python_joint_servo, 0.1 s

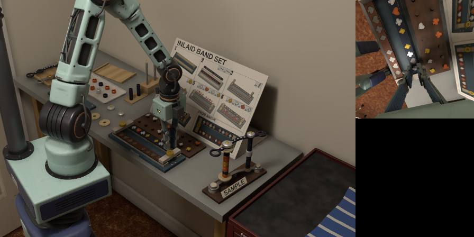R joints -32 26 -27 129 23 30 67, 393 51 53, 0 0 -100, 98 17 0, 16. Torso joints 395. Base. Camera -340 -1125 1093, 45 69 -56, 84 -54 0
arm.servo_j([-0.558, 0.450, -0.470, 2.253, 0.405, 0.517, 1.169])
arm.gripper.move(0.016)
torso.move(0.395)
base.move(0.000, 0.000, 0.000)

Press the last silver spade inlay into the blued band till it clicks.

arm.gripper.move(0.007)
